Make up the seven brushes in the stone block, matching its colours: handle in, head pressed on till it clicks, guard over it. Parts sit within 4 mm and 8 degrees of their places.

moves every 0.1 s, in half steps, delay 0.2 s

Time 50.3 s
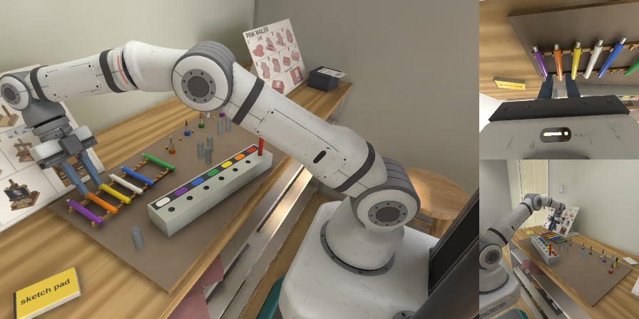C536 R421610366543586474552500585025e486542366

R499534502
R499546502
R499540502
R500528500
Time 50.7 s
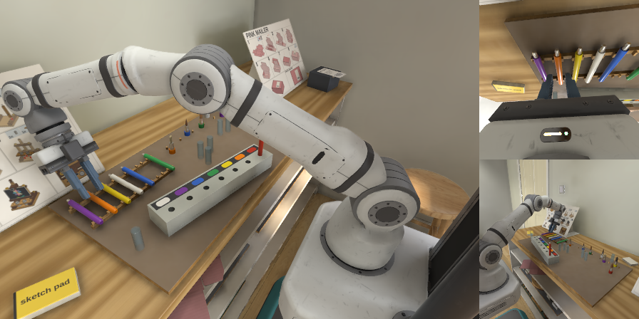C536 R421615366543586474552500586025e485543366

R500516500500500500484
R500506500
hold
hold
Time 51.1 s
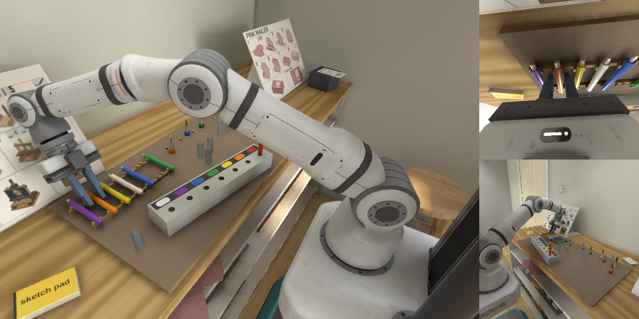C536 R421619366543586474552500585013e484545367

hold
hold
hold
hold
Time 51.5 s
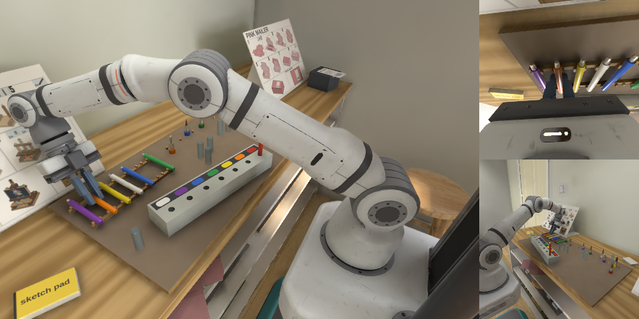C536 R421619366543586474552500585011e484545367

hold
hold
hold
hold
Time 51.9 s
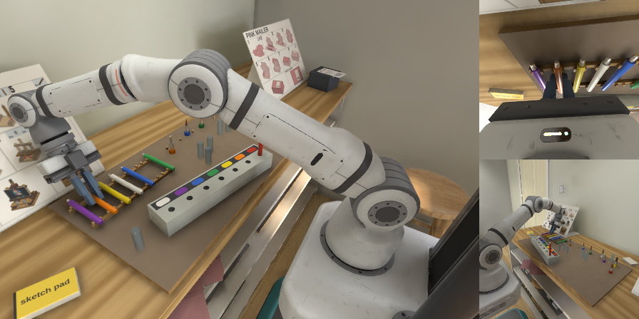C536 R421619366543586474552500585011e484545367

R502474501504504501500
R504448501507506504500
R517430505517514507500
R532436511523520508500
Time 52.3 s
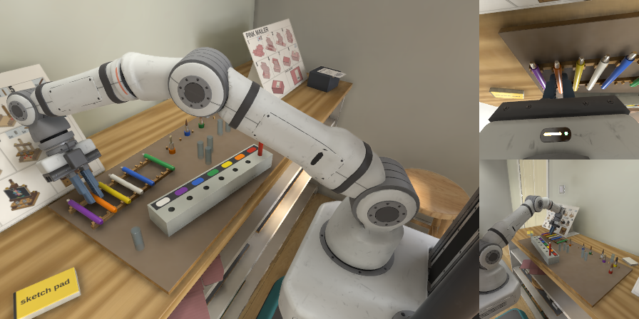C536 R421615366541587475554499584011e486541366

R549446518528524510500
R558456523528524512500
R562466524530526511500
R566470525530526511500
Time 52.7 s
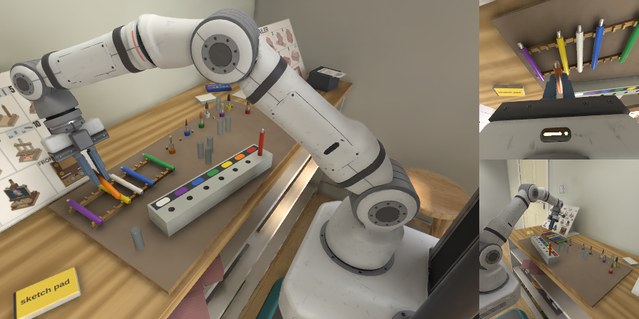C536 R429604370532594485566489574011e499523364

R568474525528524510500
R570476526528524510500
R568480525528526510500
R568482525530526511500
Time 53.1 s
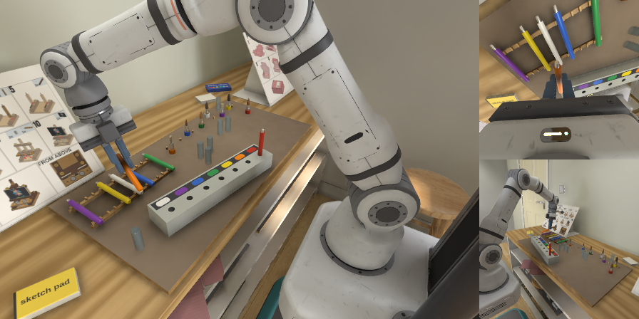C536 R442598375523597499579481558011e515509361

R570482526530524511500
R572482526528524510500
R570484526528524510500
R570484526528524510500
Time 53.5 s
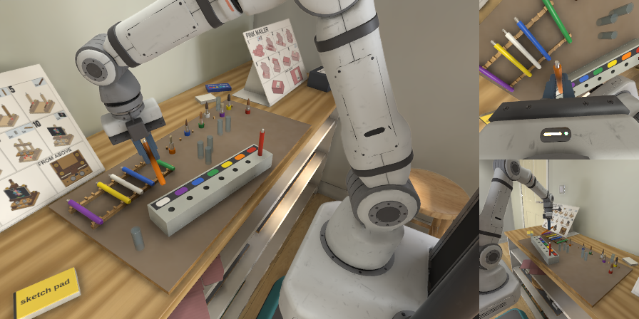C536 R456595380517597515589478539011e531500358

R570482526530526511500
R572482526530526511500
R572482526528526510500
R570484526528524510500
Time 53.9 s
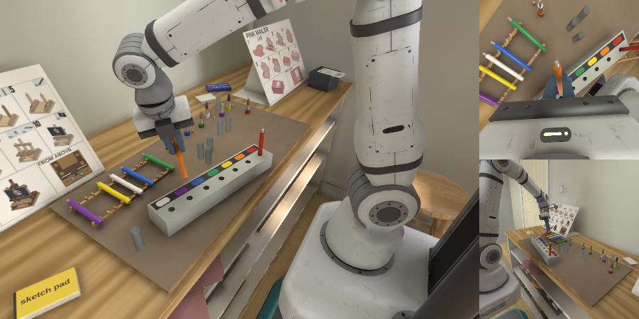C536 R470592385514594532596479518011e545494356

R570484526528524510500
R572484526528524510500
R572484526528526510500
R572486526530526511500
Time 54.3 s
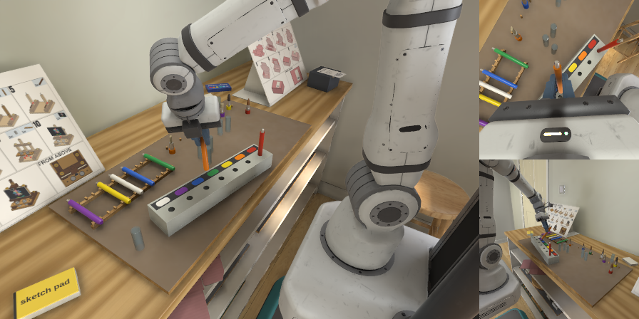C536 R484589390514587547599485499011e557492354

R572490526530526511500
R570494526528524510500
R555506520523520508500
R536516512517516507500
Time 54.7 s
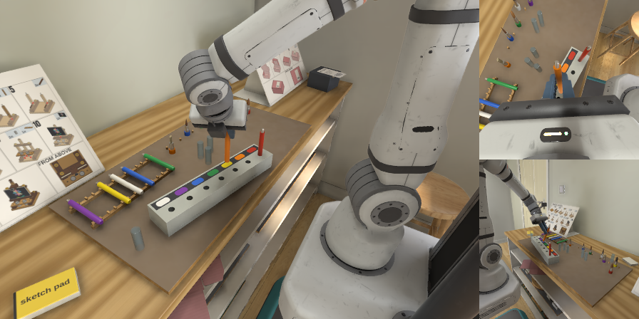C536 R499586396517577561598495479011e567491353

R517516505510510503500
hold
R500500500
hold
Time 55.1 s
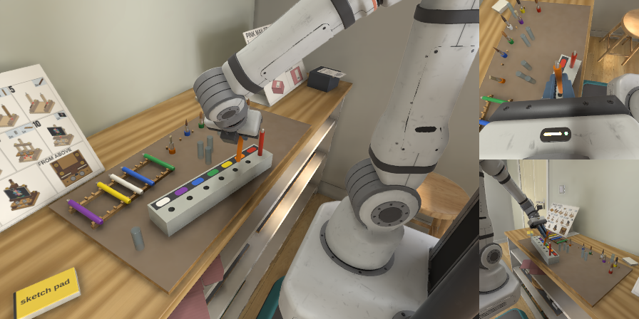C536 R503589397520573566596500472011e567491353

hold
R510504507514500496500
R521508514529500492500
R526510518538500490500
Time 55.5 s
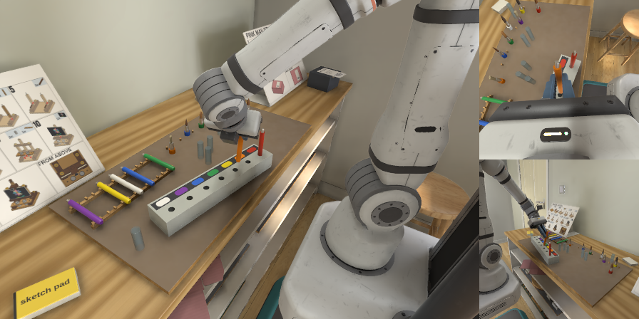C536 R504589398520571568596500471011e566491353

R525510515536500489500
R518514511525500493500
R509518505
R504520501
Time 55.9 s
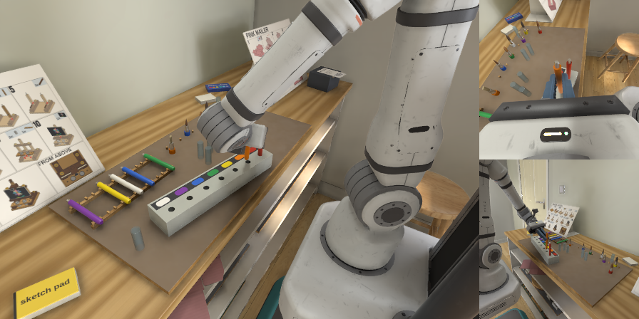C536 R509591401524552582596500472011e557492353

R502524501500500500500
R500530500
R500534500
R500534500
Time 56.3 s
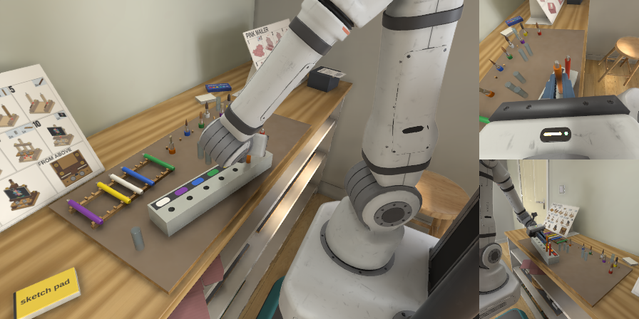C536 R509596401525551583596500471011e552493352

R500528500
R502520501
R502512501
hold
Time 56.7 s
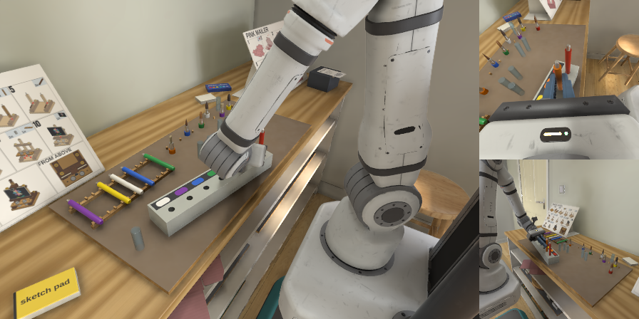C536 R509602401524551583596500472011e546494352

hold
R500500500500500500513
hold
hold
hold
